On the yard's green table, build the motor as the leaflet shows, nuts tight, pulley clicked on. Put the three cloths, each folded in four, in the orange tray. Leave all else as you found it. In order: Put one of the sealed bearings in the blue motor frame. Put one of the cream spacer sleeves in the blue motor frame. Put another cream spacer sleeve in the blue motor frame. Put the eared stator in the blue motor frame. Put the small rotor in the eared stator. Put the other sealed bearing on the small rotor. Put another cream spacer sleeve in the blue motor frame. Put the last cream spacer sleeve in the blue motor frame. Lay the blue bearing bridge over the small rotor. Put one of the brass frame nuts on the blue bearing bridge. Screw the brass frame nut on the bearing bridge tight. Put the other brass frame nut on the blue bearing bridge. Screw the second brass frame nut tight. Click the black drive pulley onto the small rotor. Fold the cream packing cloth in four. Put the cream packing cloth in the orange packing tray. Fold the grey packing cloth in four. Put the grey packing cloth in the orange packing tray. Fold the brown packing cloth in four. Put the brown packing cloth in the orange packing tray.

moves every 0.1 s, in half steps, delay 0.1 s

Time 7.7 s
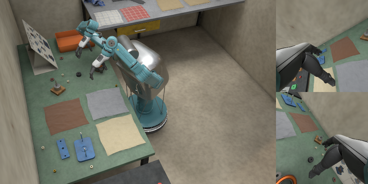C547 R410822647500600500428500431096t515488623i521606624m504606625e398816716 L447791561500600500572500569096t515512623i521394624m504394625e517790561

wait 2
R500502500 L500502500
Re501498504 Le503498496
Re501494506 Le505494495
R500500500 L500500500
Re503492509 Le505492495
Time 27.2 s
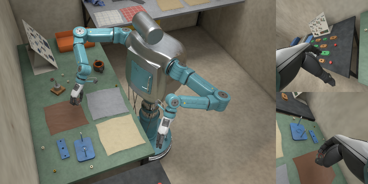C547 R415829529499600500444500417022t515527624i522561625m504567625e412765623 L541807450500600500531500595096t515512623i521394624m504394625e620771490

B534540501
B530535500
B525530500
B520525500
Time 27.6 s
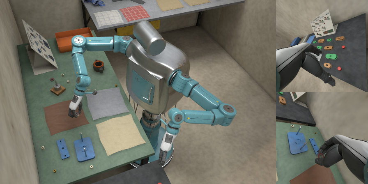C547 R416829504500600500444500417022t515527624i522561625m504567625e414765595 L543807425500600500531500595096t515512623i521394624m504394625e622771462

B515518500
B509511500
hold
hold
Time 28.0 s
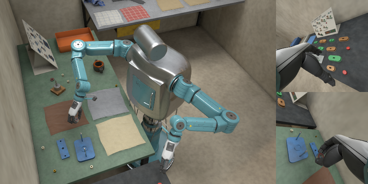C547 R417829497500600500444500417022t515527624i522561625m504567625e415765588 L544807418500600500531500595096t515512623i521394624m504394625e623771455

hold
hold
hold
hold
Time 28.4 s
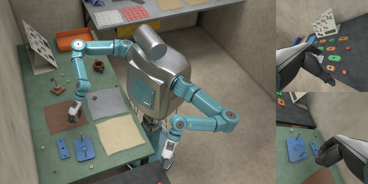C547 R417829497500600500444500417022t515527624i522561625m504567625e414765588 L544807418500600500531500595096t515512623i521394624m504394625e623771456

hold
R503500496500504500500
R504500488500506500500
R505500483500510500500
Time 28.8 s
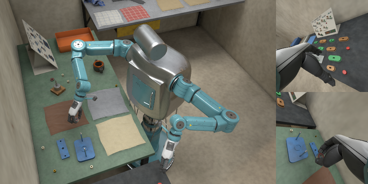C547 R417829497500600500443500418022t515527624i522561625m504567625e415765587 L544807418500600500531500595096t515512623i521394624m504394625e623771456

R507502479500514500500
R510502473500518500500
R513502468500522500500
R514502462500526500500
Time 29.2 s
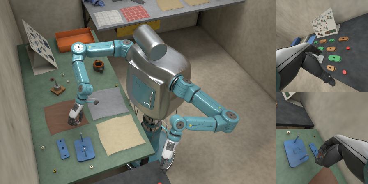C547 R419830492500600500434500425022t515527624i522561625m504567625e416766581 L544807418500600500531500595096t515512623i521394624m504394625e623771455

R515504456500530500500
R515504454500532500500
R517504456500532500500
R517506456500530500500e532504436
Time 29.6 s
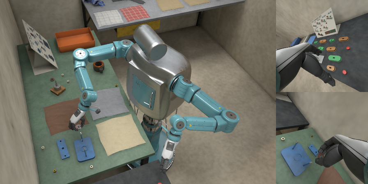C547 R422831483500600500419500442022t515527624i522561625m504567625e420767568 L544807418500600500531500595096t515512623i521394624m504394625e623771455

R515512458500530502500e536508437
R514520460500530502500e540514438
R514528466498528500500e539518443
R510536473498520500500e531524460
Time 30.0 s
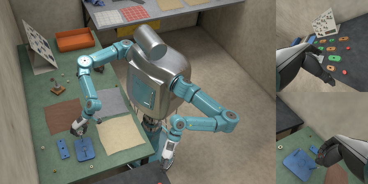C547 R426835473500600500407500463022t515527624i522561625m504567625e430770552 L544807418500600500531500595096t515512623i521394624m504394625e623771455

R507540481
R504540490500502500500
R501536496
R500530498
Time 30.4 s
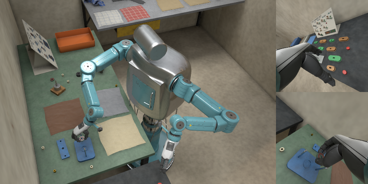C547 R427843470500600500405500467022t515527624i522561625m504567625e433776548 L544807418500600500531500595096t515512623i521394624m504394625e623771455

R500526500
R500518500
R500514500
hold
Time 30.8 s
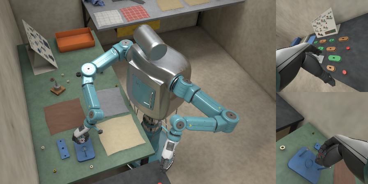C547 R427847470500600500406500467022t515527624i522561625m504567625e434778547 L544807418500600500531500595096t515512623i521394624m504394625e623771455

hold
hold
R500506502
R500512502
R502520502t501514496m500491496
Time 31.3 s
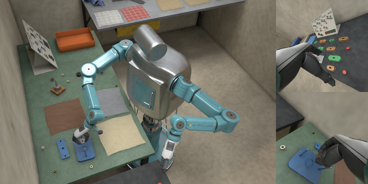C547 R427849470500600500406500467022t515527624i522561625m504567625e434779547 L544807418500600500531500595096t515512623i521394624m504394625e623771455

R501526504
R501534504
R501540504
R502542502e509518493
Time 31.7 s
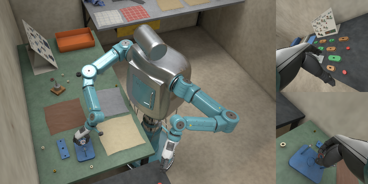C547 R427855471500600500406500467022t515527624i522561625m504566625e435784547 L544807418500600500531500595096t515512623i521394624m504394625e623771455

R502542502
R500536500
R500530500
R500522500500500502500
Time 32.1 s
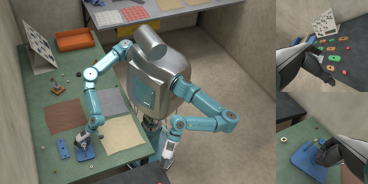C547 R427863471500600500406500467022t515527624i522561625m504566625e437788546 L544807418500600500531500595096t515512623i521394624m504394625e623771455

R500516502
R500508500
hold
R500500500
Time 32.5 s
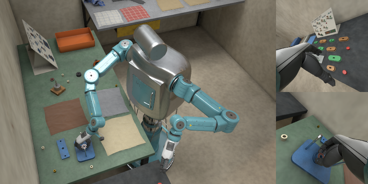C547 R427866472500600500406499467022t515527624i522561625m504566625e437789546 L544807418500600500531500595096t515512623i521394624m504394625e623771455

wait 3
R500500500
R500504498
R500506498
R500506500
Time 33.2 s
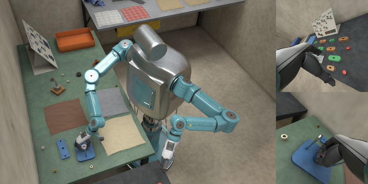C547 R427867471500600500406499467022t515527624i522561625m504566625e438789546 L544807418500600500531500595096t515512623i521394624m504394625e623771455

R500506500
R500508500
R502506500
R500504500
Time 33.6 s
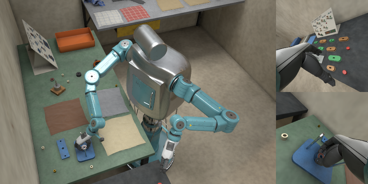C547 R427868471500600500406499467022t515527624i522561625m504566625e438790546 L544807418500600500531500595096t515512623i521394624m504394625e623771455

R500504500
hold
R500502500
hold
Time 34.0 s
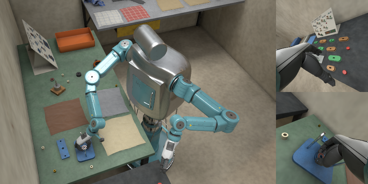C547 R427869471500600500406499467022t515527624i522561625m504566625e439791546 L544807418500600500531500595096t515512623i521394624m504394625e623771455

R500502500
hold
R500504500
hold
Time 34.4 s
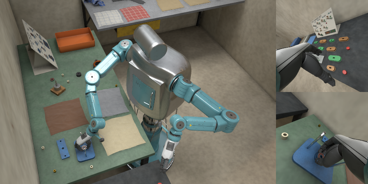C547 R427869471499600500406499467022t515527624i522561625m504566625e439791546 L544807418500600500531500595096t515512623i521394624m504394625e623771455

R500500500
hold
hold
hold
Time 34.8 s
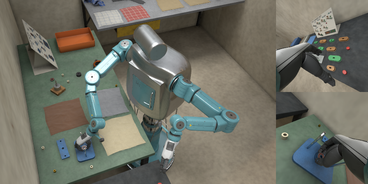C547 R427869471500600500406499467022t515527624i522561625m504566625e439791546 L544807418500600500531500595096t515512623i521394624m504394625e623771455

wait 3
R500502502
R500504502
hold
hold
R500506500
hold
R502502502
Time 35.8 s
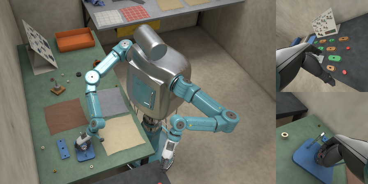C547 R427869471499600499406499467021t516527624i522560625m504566624e439791546 L544807418500600500531500595096t515512623i521394624m504394625e623771455

hold
R500502498
R500500498
R500500500
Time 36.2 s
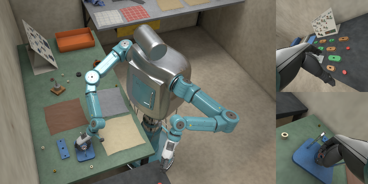C547 R427869471499600500406499467021t516527624i522561625m504566624e439791546 L544807418500600500531500595096t515512623i521394624m504394625e623771455

R498498502
hold
hold
R500502500
